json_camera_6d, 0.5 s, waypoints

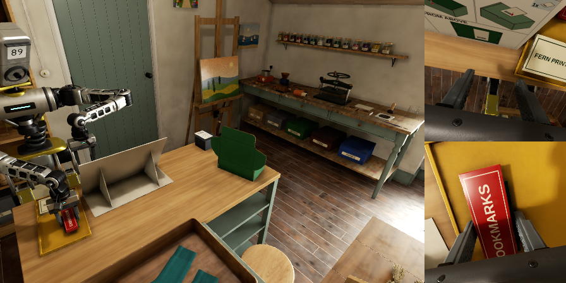R -622 342 1037, 3 91 41, -80 27 -54, 54. L -618 90 1169, -4 88 47, -77 27 -57, 60. Base. Camera 845, 4 -88 -48
{"right": {"position": [-0.622, 0.342, 1.037], "rotation": [0.602, 0.310, -0.736, -0.798, 0.266, -0.541], "gripper": 0.054}, "left": {"position": [-0.618, 0.090, 1.169], "rotation": [0.633, 0.391, -0.668, -0.773, 0.271, -0.574], "gripper": 0.060}, "base": [0.000, 0.000, 0.000]}

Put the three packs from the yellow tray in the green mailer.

{"right": {"position": [-0.656, 0.290, 0.985], "rotation": [0.614, 0.303, -0.729, -0.789, 0.272, -0.552], "gripper": 0.051}, "left": {"position": [-0.653, 0.107, 1.154], "rotation": [0.116, 0.476, -0.872, -0.992, 0.019, -0.121], "gripper": 0.082}, "base": [0.000, 0.000, 0.000]}
